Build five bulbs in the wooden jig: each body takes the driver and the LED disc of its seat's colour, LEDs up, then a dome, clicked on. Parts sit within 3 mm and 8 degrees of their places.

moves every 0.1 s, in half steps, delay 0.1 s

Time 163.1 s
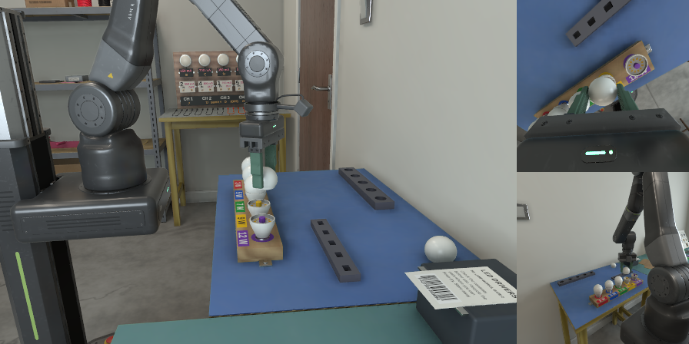C516 R499562430501600500459501409051e455426455

R494518501
R498506500
hold
hold
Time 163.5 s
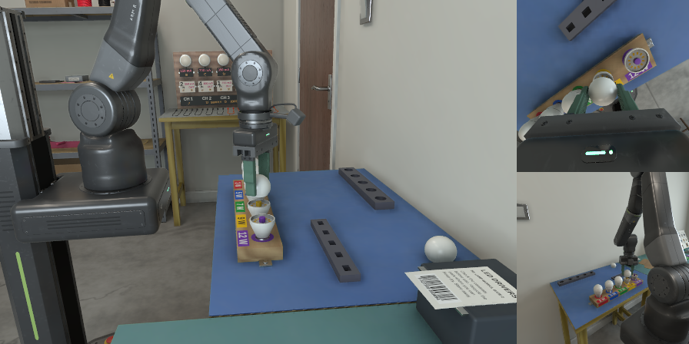C516 R498565430500600500459500409051e457427455

hold
hold
hold
R500500500
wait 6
R498508500
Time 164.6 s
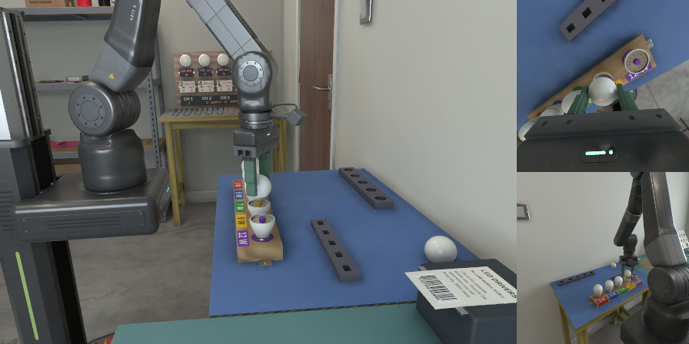C516 R498565430500600500459500409051e457427455

R498518500
R498520500
R498518500
R498516500
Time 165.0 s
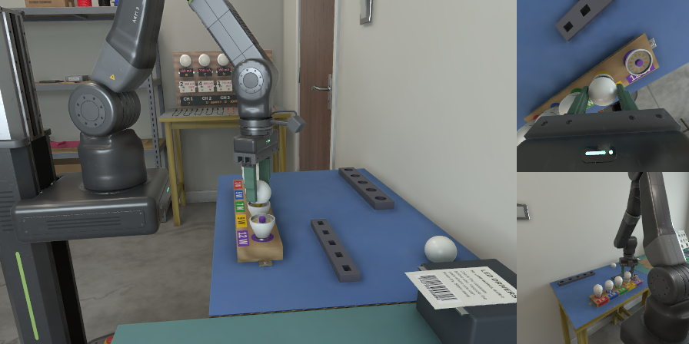C516 R498570430500600500459500409051e461429454

R498514500500500500511
R498508500
hold
hold
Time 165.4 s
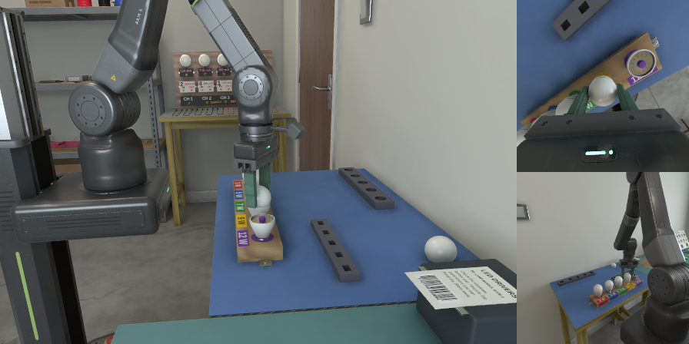C516 R498572430500600500459500409051e463430453

hold
hold
R500496502
R500480502
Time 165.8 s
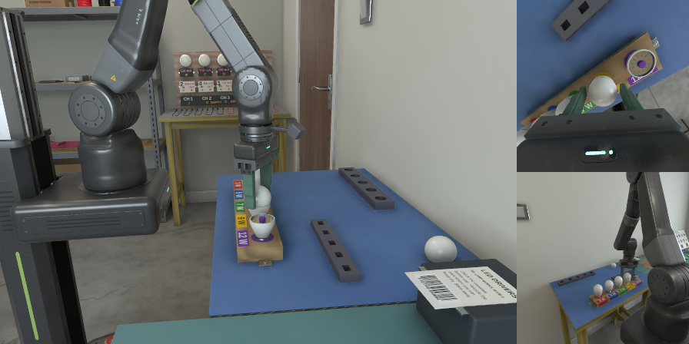C516 R498571430500600500459500409062e463430454

R500462500
R502442498
R511432496
R534450487
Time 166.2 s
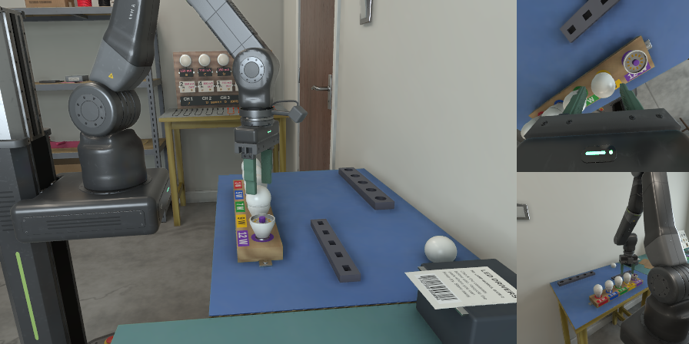C516 R500560430501600500459501409062e453425455

R561476478
R582498470
R591510467
R595516464
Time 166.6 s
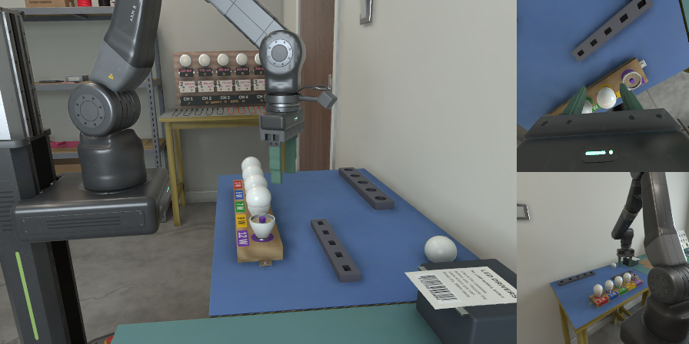C516 R514558424500600500459500409062e458428453

R595516464
R595514464
R593514466
R593514466
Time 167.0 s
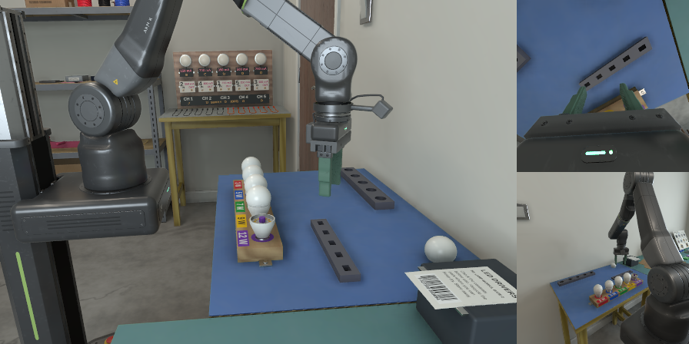C516 R538562415500600501459500409062e477441447

R595514464
R595514464
R593514466
R593512466
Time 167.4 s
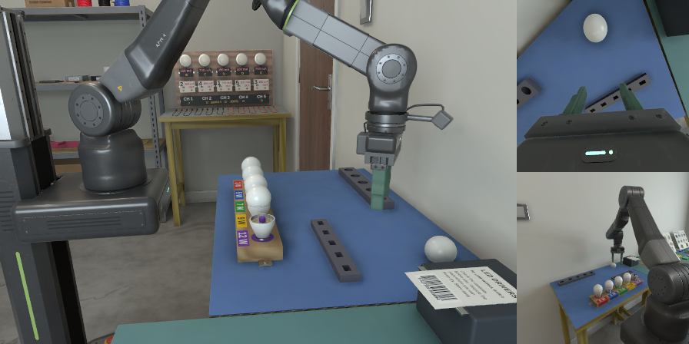C516 R559565407500600501459500409062e491455442

R591514467
R580520471
R563524478
R538528487
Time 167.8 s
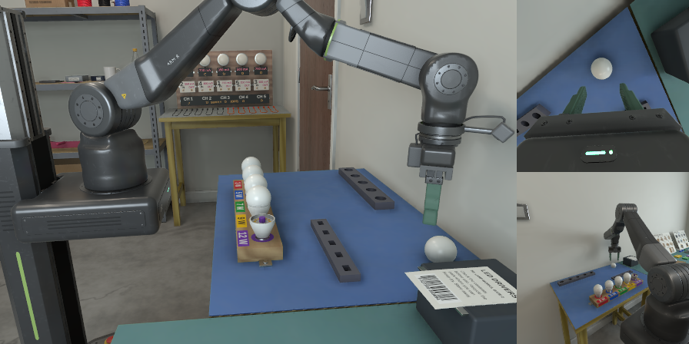C516 R577570400500600501459500409062e502472438

R515530495
R502518500
hold
hold
